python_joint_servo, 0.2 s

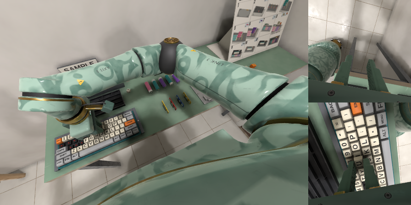R joints 91 -7 -87 96 -142 120 153, 367 110 53, 0 -2 -100, -100 1 0, 16. L joints -20 74 48 128 142 -140 -8, 340 453 121, 0 0 -100, 100 1 0, 30. Torso joints 224. Base. Head -24 60. Camera 178 -26 440, 46 -20 -87, -40 -92 0
right.servo_j([1.583, -0.124, -1.513, 1.679, -2.482, 2.086, 2.662])
right.gripper.move(0.016)
left.servo_j([-0.346, 1.291, 0.840, 2.225, 2.474, -2.450, -0.148])
left.gripper.move(0.030)
torso.move(0.224)
base.move(0.000, 0.000, 0.000)
head.move(-0.414, 1.050)

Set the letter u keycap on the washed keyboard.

right.servo_j([1.579, -0.148, -1.518, 1.650, -2.483, 2.069, 2.649])
right.gripper.move(0.012)
head.move(-0.413, 1.048)
